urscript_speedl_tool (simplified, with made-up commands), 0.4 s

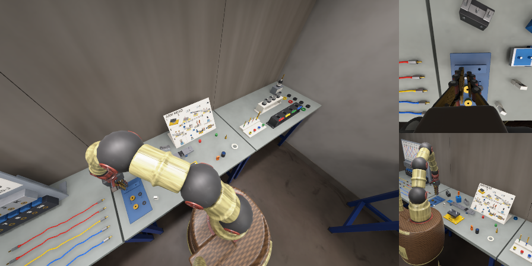R -476 885 272, -1 100 1, 82 0 57, 6. Base. Camera 1819, 1 78 63, 100 -1 0

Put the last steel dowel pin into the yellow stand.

speedl(in_tool([-0.093, 0.220, -0.125, 0.00, 0.01, -0.63]), a=5)
rq_move(254)
set_base([0.000, 0.000, 0.000])
